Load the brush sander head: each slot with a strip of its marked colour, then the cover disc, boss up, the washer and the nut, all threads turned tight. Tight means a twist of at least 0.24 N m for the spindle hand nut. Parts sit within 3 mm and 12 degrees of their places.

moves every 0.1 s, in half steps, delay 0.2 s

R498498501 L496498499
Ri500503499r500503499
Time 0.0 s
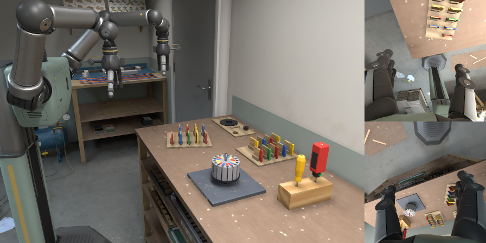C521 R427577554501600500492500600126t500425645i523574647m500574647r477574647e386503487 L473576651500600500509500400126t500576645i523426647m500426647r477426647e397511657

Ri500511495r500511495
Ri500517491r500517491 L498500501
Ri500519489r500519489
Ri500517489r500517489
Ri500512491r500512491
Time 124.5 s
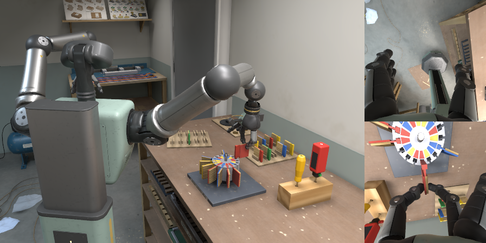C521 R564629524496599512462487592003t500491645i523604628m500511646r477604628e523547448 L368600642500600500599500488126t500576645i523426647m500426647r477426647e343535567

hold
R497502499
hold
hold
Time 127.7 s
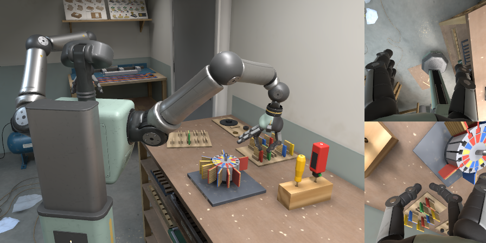C521 R587631516487599501401487508016t500483645i523603629m500516647r477603629e528538471 L368600642500600500599500488126t500576645i523426647m500426647r477426647e342535567

R521498487499478498500
R508500493499490498500
hold
hold
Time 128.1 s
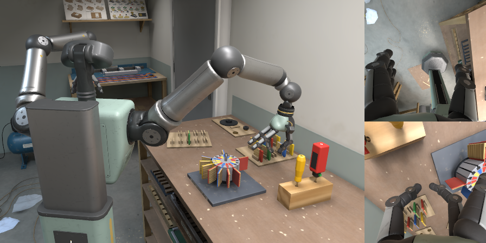C521 R593630514488599498401488488016t500483645i523603629m500516647r477603629e529537477 L368600642500600500599500488126t500576645i523426647m500426647r477426647e342535567

hold
hold
L496504495
B503501505
B513503518
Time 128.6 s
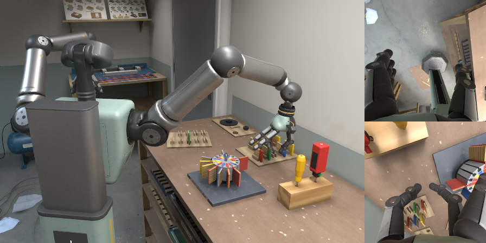C521 R593630514488599498401488488016t500483645i523603629m500516647r477603629e529537477 L368600642500600500599500488126t500576645i523426647m500426647r477426647e342535567

B526506536
B536509551
B541511558
B543511559
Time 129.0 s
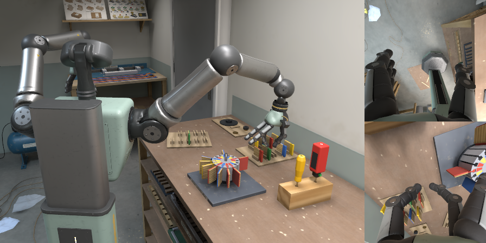C521 R588630540489599498403488478016t500483645i523603629m500516647r477603629e528537498 L352600646500600500600500498126t500576645i523426647m500426647r477426647e334535571

L496498489502500499500 B537509551
B524507536
B511504518
hold
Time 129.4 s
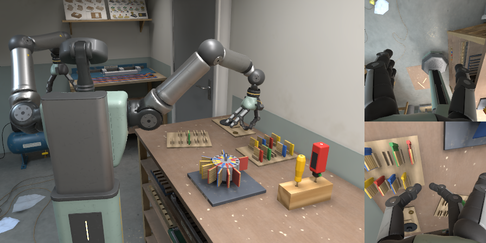C521 R574630584490599495407488464016t500483645i523603629m500516647r477603629e522537532 L325601654500600500599500513126t500576645i523426647m500426647r477426647e318534573

hold
L503506495
hold
hold
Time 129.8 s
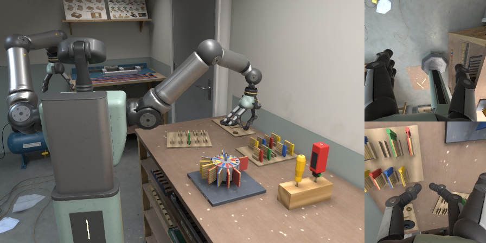C521 R575631583489599496408488463016t500483645i523603629m500516647r477603629e522537533 L326599651499600501599500514126t500576645i523426647m500426647r477426647e318534573

L493504498
hold
hold
hold
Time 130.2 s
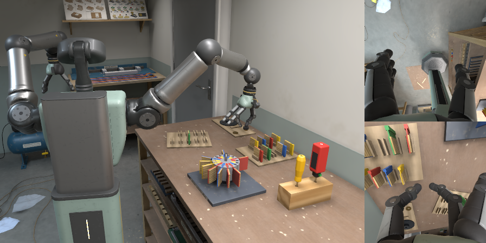C521 R574630585489599495408488463016t500483645i523603629m500516647r477603629e522537533 L324600652500600501599500514126t500576645i523426647m500426647r477426647e318535573

R503490497 L498504494
R513480496
R544478494
R577488491
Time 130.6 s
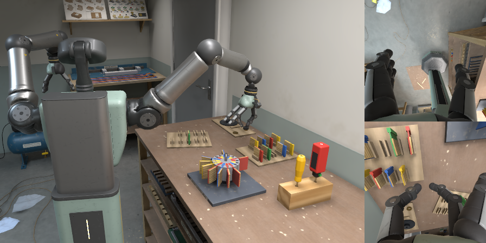C521 R576629584489599495408488463016t500483645i523603629m500516647r477603629e521536535 L325600652500600501599500514126t500576645i523426647m500426647r477426647e318535573

R606502490
R621516491
R620528492502500499500
R610538489502498499500e561638581
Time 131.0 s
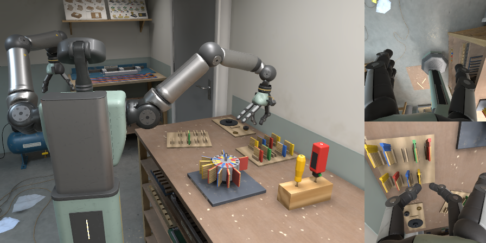C521 R601629583489599495408488464016t500483645i523603629m500516647r477603629e527545552 L325600652500600501599500514126t500576645i523426647m500426647r477426647e318535573

R584552487500498500500e556638549
R555560488
R524554490
R502540493
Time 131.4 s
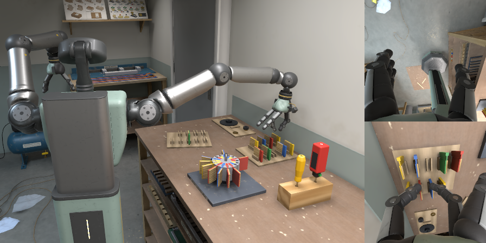C521 R618640581488599494408486463016t500483645i523603629m500516647r477603629e537568562 L325600652500600501599500514126t500576645i523426647m500426647r477426647e318535573

R491518497
R489506497
hold
hold
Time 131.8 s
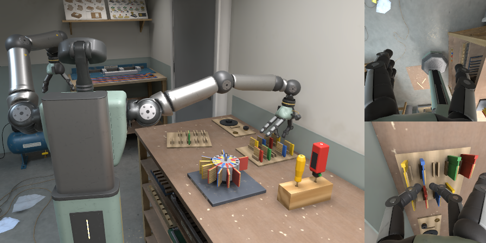C521 R619644581488599495408487463016t500483645i523603629m500516647r477603629e539572561 L324600652500600501599500514126t500576645i523426647m500426647r477426647e318535573

R488510496
R486520496
R487534498
R487544498500498500500
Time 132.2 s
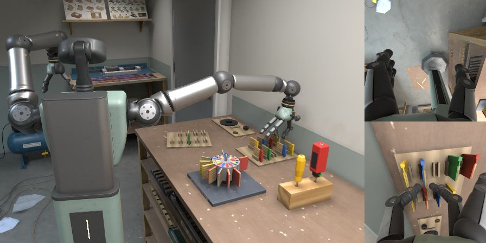C521 R619647581488599495408487463016t500483645i523603629m500516647r477603629e539572561 L325600652500600501599500514126t500576645i523426647m500426647r477426647e318535573

R488540496
R490524495
R490510495
hold
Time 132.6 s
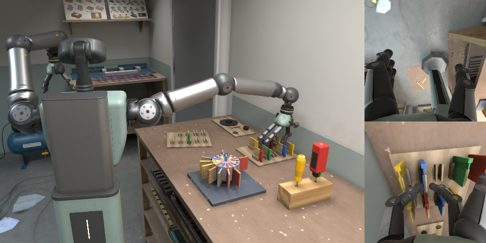C521 R618654581488599495408487463016t500483645i523603629m500516647r477603629e540574561 L325600652500600501599500514126t500576645i523426647m500426647r477426647e318535573

hold
hold
Rt500507500i500501499m500491499r500501499
Rm500490498
Rt500507500m500490498
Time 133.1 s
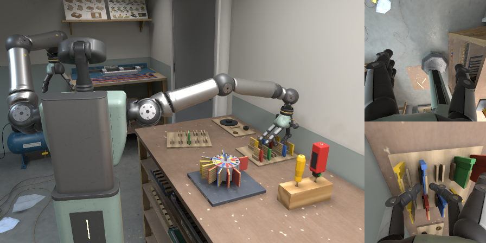C521 R618655581488599495408487463014t500484645i523603629m500515647r477603629e540575561 L325600652500600501599500514126t500576645i523426647m500426647r477426647e318535573

Rm500493497
Rt500507498m500489495
Rt500509497m500487494
Rt500512496
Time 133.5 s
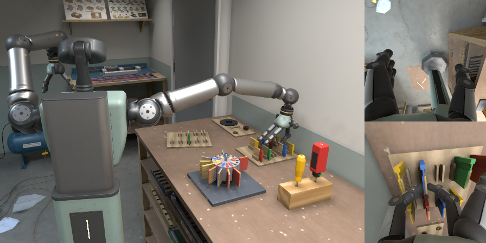C521 R618655581488599495408487463004t500488646i523604628m500509646r477604628e540575561 L325600652500600501599500514126t500576645i523426647m500426647r477426647e318535573

Rt500513495m500487494
Rt500514494
Rt500515493m500487494
hold
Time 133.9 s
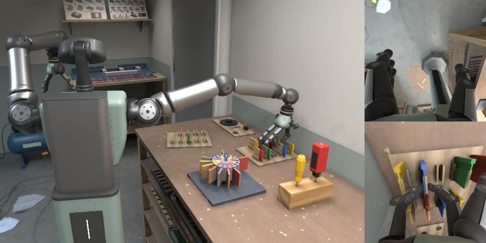C521 R618655581488599495408487463003t500490646i523604628m500510646r477604628e540575561 L325600652500600501599500514126t500576645i523426647m500426647r477426647e318535573

hold
hold
R491486497
R491470497
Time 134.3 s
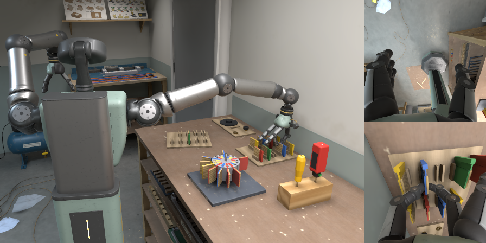C521 R618655581488599495408487463003t500491645i523604628m500511647r477604628e540575561 L325600652500600501599500514126t500576645i523426647m500426647r477426647e318535573

R488446496
R488424496
R482412497502504499500
R472412499502508499500
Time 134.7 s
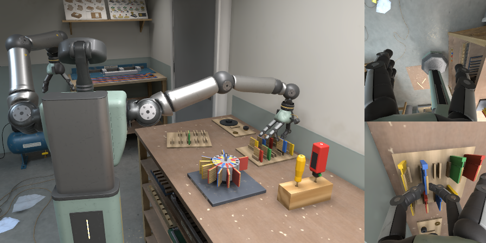C521 R618644581488599495408487462003t500491645i523604628m500512647r477604628e538570561 L325600652500600501599500514126t500576645i523426647m500426647r477426647e318535573

R447426505500514500500
R422440511500518500500e465438510
R396456516500524500500e461428490
R381476517500530500500
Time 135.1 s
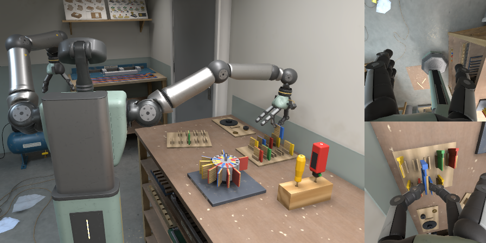C521 R609628583488599496405488472003t500491645i523604628m500512647r477604628e531555560 L325600652500600501599500514126t500576645i523426647m500426647r477426647e318535573

R377490516500532500500
R377496516499532503500
R377500518499532503500
R378502520499530503500
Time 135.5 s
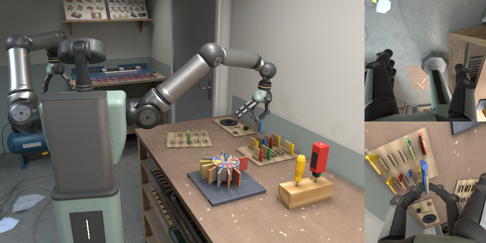C521 R584624587488599499401488494003t500491645i523604628m500512647r477604628e525540541 L324600652500600501599500514126t500576645i523426647m500426647r477426647e318535573

R388502518501522502500
R408502514501516502500
R435500509499510503500
R460500505499506503500
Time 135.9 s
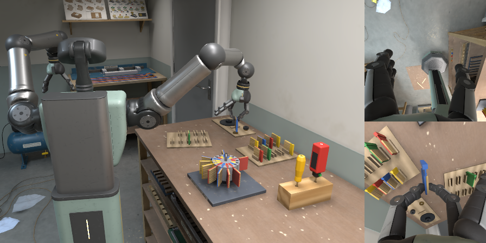C521 R561624591488599502401488511003t500491645i523604628m500512647r477604628e524540524 L325600652500600501599500514126t500576645i523426647m500426647r477426647e319535573

R480502503
hold
R497500497
hold
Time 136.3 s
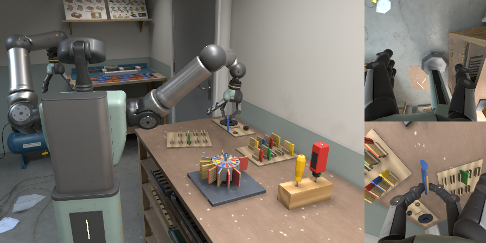C521 R556624592487599501402487514003t500491645i523604628m500512647r477604628e525541522 L325600652500600501599500514126t500576645i523426647m500426647r477426647e319535574

hold
hold
hold
R495500497
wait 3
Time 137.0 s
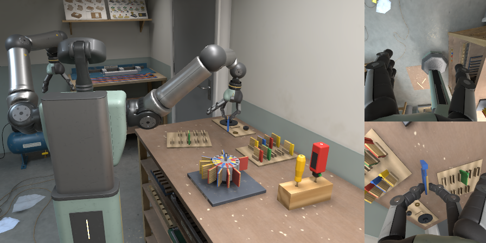C521 R556624592487599501402487514003t500491645i523604628m500512647r477604628e525541522 L325600652500600501599500514126t500576645i523426647m500426647r477426647e318535573

B497500495
B487498482
R498498494502500499500 B473497464
B462495448
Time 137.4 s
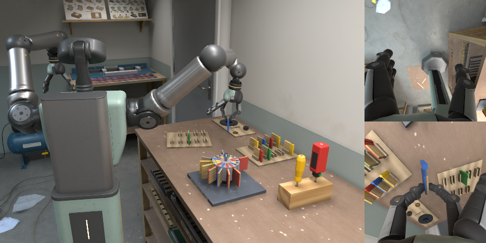C521 R558624586487599501402487517003t500491645i523604628m500512647r477604628e525541518 L330601653500600500599500510126t500576645i523426647m500426647r477426647e320535573

B455495439
B454496438
B461495448
B474496464
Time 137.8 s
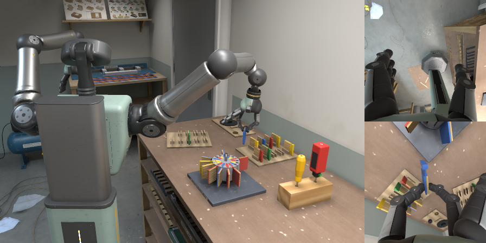C521 R574624536487599505407486534003t500491645i523604628m500512647r477604628e528541478 L361599642500600501600501493126t500576645i523426647m500426647r477426647e334534568

L489518512 B489498483
hold
L497506505
hold
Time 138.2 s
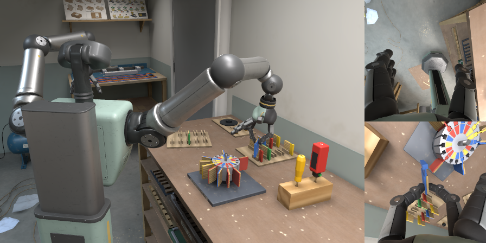C521 R576624525488599505409487538003t500491645i523604628m500512647r477604628e528541464 L367601641500600501599500488126t500576645i523426647m500426647r477426647e342535567

hold
hold
hold
hold
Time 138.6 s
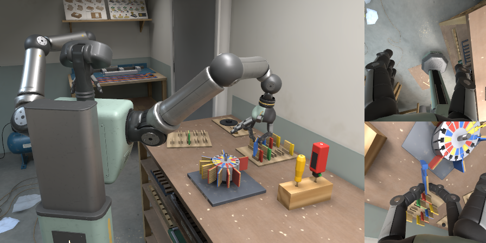C521 R576624525488599505409487538003t500491645i523604628m500512647r477604628e528541464 L368600641500600501599500488126t500576645i523426647m500426647r477426647e341534566

hold
hold
R492492496
R487482498e503486535
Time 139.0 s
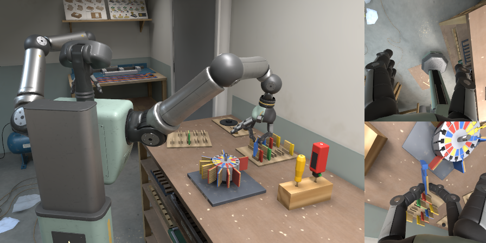C521 R576624526488599505409487538003t500491645i523604628m500512647r477604628e528541464 L367600642500600501599500488126t500576645i523426647m500426647r477426647e341535566

R468478511e494478534
R446482522e498486526
R425496534
R412508540
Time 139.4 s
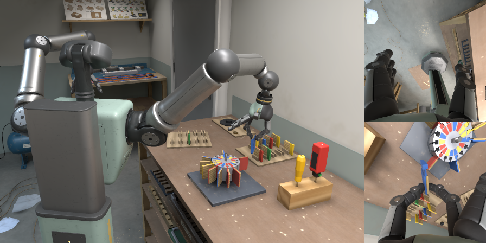C521 R568620529488599505409487538003t500491645i523604628m500512647r477604628e524537464 L367600641500600501599500488126t500576645i523426647m500426647r477426647e341534566

R420518537
R436520530
R458520518
R477516508
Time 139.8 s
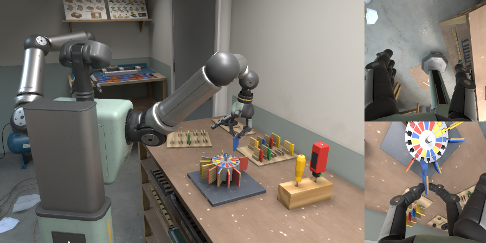C521 R553624537488599505409487538003t500491645i523604628m500512647r477604628e525541461 L367600641500600501599500488126t500576645i523426647m500426647r477426647e341534566

R490510501 L496504495
hold
hold
hold
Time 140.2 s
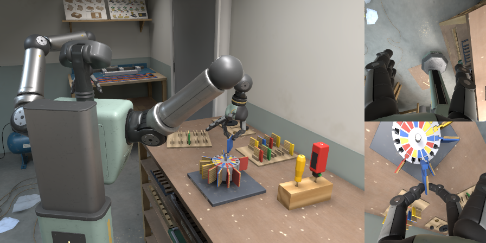C521 R551626538488599505409487538003t500491645i523604628m500512647r477604628e527542461 L368600641500600501599500488126t500576645i523426647m500426647r477426647e341534566

hold
R497500497
R496500495498500501500
R496500495
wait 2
R499504496
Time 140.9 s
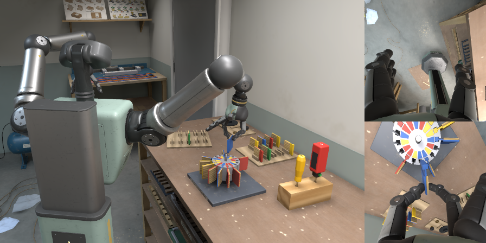C521 R551626537487599504409487538003t500491645i523604628m500512647r477604628e527542461 L367600641500600501599500488126t500576645i523426647m500426647r477426647e341534566

R501508496503500501500
R501508496503500503500
R501508497
R499508498501500502500
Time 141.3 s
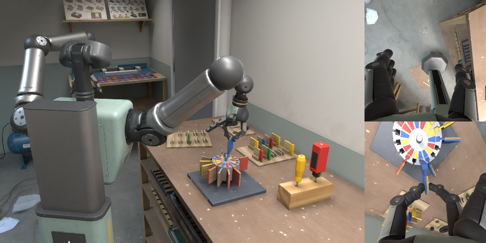C521 R552627537486599506409485538003t500491645i523604628m500512647r477604628e527543460 L367600641500600501599500488126t500576645i523426647m500426647r477426647e341534566

R497508497
R497510497
R497512497
R497512497
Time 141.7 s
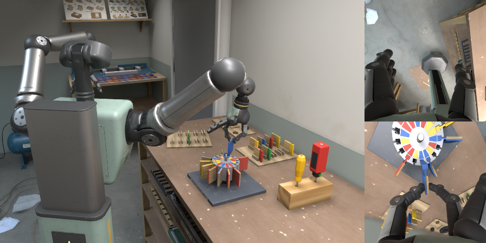C521 R552629537485599506409484538003t500491645i523604628m500512647r477604628e528544460 L367600641500600501599500488126t500576645i523426647m500426647r477426647e341534566

R497510499
hold
hold
hold
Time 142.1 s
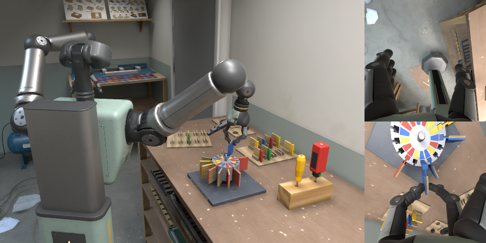C521 R552631537485599506409484538003t500491645i523604628m500512647r477604628e529545460 L367600641500600501599500488126t500576645i523426647m500426647r477426647e341534566

R495506497
R495516497
R497532497
R497542497
R497542497
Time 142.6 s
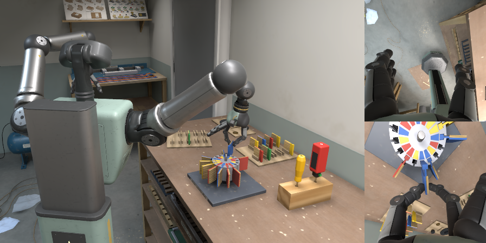C521 R552635537485599506409484538003t500491645i523604628m500512647r477604628e531547460 L367600641500600501599500488126t500576645i523426647m500426647r477426647e341534566

R497538499
R497528497
R497518497
R495508497
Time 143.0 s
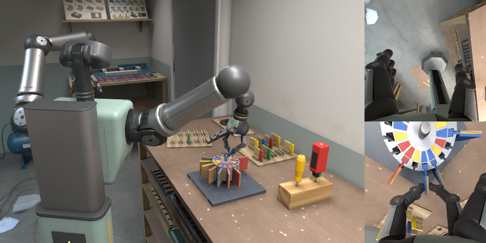C521 R552642537485599506409484538003t500491645i523604628m500512647r477604628e534550461 L368600641500600501599500488126t500576645i523426647m500426647r477426647e341534566

hold
R497500497
hold
Rt500499500m500489495
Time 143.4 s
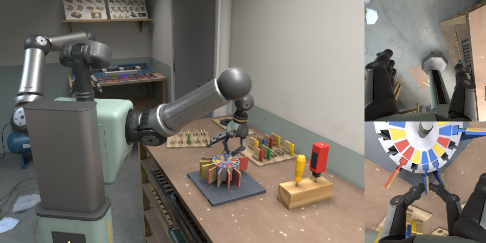C521 R552644537486599506409484538003t500492645i523604628m500512647r477604628e534550461 L367600641500600501599500488126t500576645i523426647m500426647r477426647e341534566

Rm500496499
Rm500501500
R497498497
R497494497t500501499m500501500
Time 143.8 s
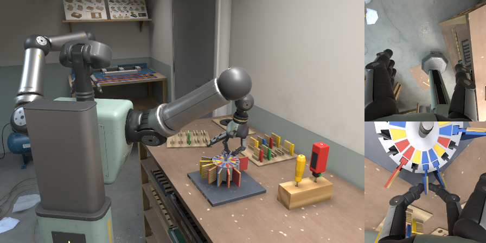C521 R552644537485599506409484538005t500489645i523604628m500511646r477604628e534550461 L367600641500600501599500488126t500576645i523426647m500426647r477426647e341534566

R497484499t500500499m500501500
R499472498500498500500t500497500m500503500
R506458494499492498500t500493500m500505500
R519450487498486494500i500499501m500504500r500499501
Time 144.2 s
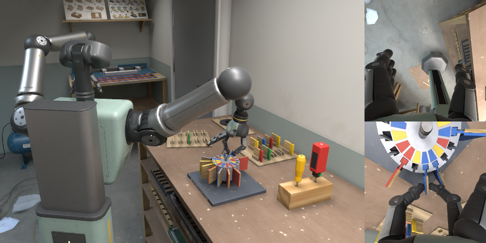C521 R552641537485599506409484538008t500489645i523604628m500514647r477604628e533549461 L368600641500600501599500488126t500576645i523426647m500426647r477426647e341534566

R547456478499474490500m500501500
R575472466497464486500t500498500m500499500
R595486456497454484500m500498500
R602496453498450482500
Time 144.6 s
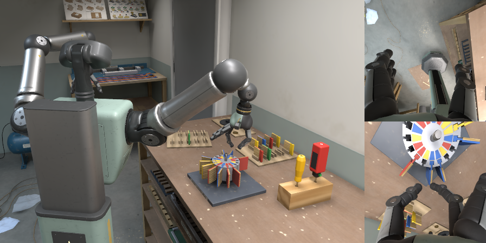C521 R563632532491600502403491521017t500483645i523603629m500517647r477603629e528542463 L367600641500600501599500488126t500576645i523426647m500426647r477426647e341534566

R595500456501456483500e522508533
R580502461501468485500e528518527
R554502473501482491500
R530500484
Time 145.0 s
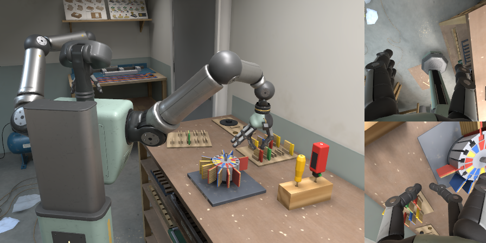C521 R584632523502600501400502490016t500483645i523603629m500516647r477603629e528541465 L368600641500600501599500488126t500576645i523426647m500426647r477426647e341535566

R513500494
R501500497
hold
hold
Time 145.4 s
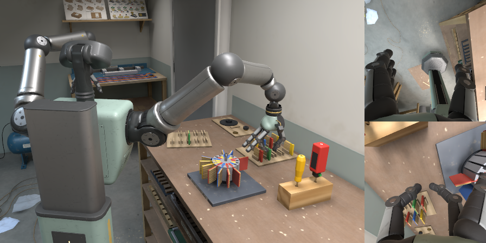C521 R589632522503600501401503488015t500483645i523603629m500516647r477603629e529541467 L367600641500600501599500488126t500576645i523426647m500426647r477426647e341535566

B501500501
B507501510
B519502527
B532503544
